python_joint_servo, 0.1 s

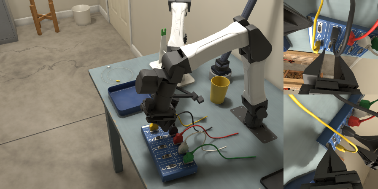R joints 58 32 104 -12 105 73, 369 183 45, 64 54 -54, 9 65 75, 0. L joints 8 16 93 56 91 4, 421 247 90, 26 -2 -97, 8 100 0, 30. Camera 737 820 767, -29 -72 -63, -92 40 -2
right.servo_j([1.005, 0.557, 1.813, -0.204, 1.825, 1.280])
right.gripper.move(0.000)
left.servo_j([0.146, 0.277, 1.621, 0.980, 1.590, 0.062])
left.gripper.move(0.030)

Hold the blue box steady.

left.servo_j([0.147, 0.231, 1.680, 0.978, 1.589, 0.062])
